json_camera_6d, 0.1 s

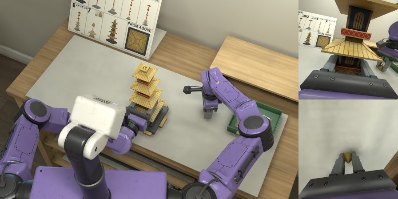R 230 50 1688, 2 57 82, -3 -82 57, 25. L -7 1 1622, 46 -74 50, 89 36 -28, 57. Camera 1448, -2 -57 -82
{"right": {"position": [0.230, 0.050, 1.688], "rotation": [-0.999, 0.037, -0.001, -0.031, -0.820, 0.572], "gripper": 0.025}, "left": {"position": [-0.007, 0.001, 1.622], "rotation": [-0.022, -0.571, -0.821, 0.890, 0.363, -0.276], "gripper": 0.057}}

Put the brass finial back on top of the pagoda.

{"right": {"position": [0.226, 0.033, 1.665], "rotation": [-0.998, 0.066, -0.021, -0.067, -0.817, 0.572], "gripper": 0.015}, "left": {"position": [-0.008, 0.004, 1.620], "rotation": [-0.024, -0.572, -0.820, 0.890, 0.361, -0.278], "gripper": 0.076}}
